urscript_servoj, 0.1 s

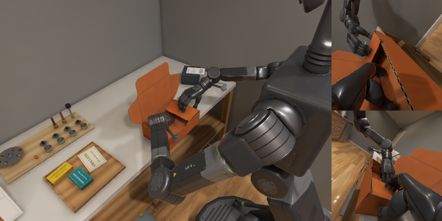R joints 35 43 -51 86 111 -47 -70, 453 -110 892, 10 42 -90, 23 87 43, 57, tips 15 11 124, 21 83 125, 4 82 125, -12 83 122, -27 85 109. L joints 36 25 -54 85 57 -46 -58, 499 36 835, 45 -2 -89, -4 100 -4, 88, tips 11 7 124, 19 -98 125, 4 -95 126, -12 -99 121, -28 -99 105. Torso joints 381. Base. Camera -68 613 1639, 53 -56 -64, -75 -66 -5
servoj([0.6160, 0.7423, -0.8892, 1.5092, 1.9319, -0.8155, -1.2179]) # right
rq_move(104) # right
set_thumb([0.015, 0.011, 0.124]) # right
set_index([0.021, 0.083, 0.125]) # right
set_middle([0.004, 0.082, 0.125]) # right
set_ring([-0.012, 0.083, 0.122]) # right
set_little([-0.027, 0.085, 0.109]) # right
servoj([0.6239, 0.4333, -0.9358, 1.4893, 0.9926, -0.8066, -1.0186]) # left
rq_move(20) # left
set_thumb([0.011, 0.007, 0.124]) # left
set_index([0.019, -0.098, 0.125]) # left
set_middle([0.004, -0.095, 0.126]) # left
set_ring([-0.012, -0.099, 0.121]) # left
set_little([-0.028, -0.099, 0.105]) # left
set_torso([0.381])
set_base([0.000, 0.000, 0.0000])

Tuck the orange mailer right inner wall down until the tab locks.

servoj([0.7317, 0.7354, -1.0147, 1.5247, 1.7461, -0.8345, -1.0062]) # right
rq_move(128) # right
set_thumb([0.015, 0.018, 0.124]) # right
set_index([0.021, 0.080, 0.125]) # right
set_middle([0.004, 0.080, 0.125]) # right
set_ring([-0.012, 0.077, 0.122]) # right
set_little([-0.027, 0.079, 0.109]) # right
servoj([0.6206, 0.4215, -0.9459, 1.4422, 1.0080, -0.7920, -1.0529]) # left
rq_move(64) # left
set_thumb([0.015, -0.005, 0.126]) # left
set_index([0.021, -0.093, 0.126]) # left
set_base([0.000, 0.000, -0.0003])
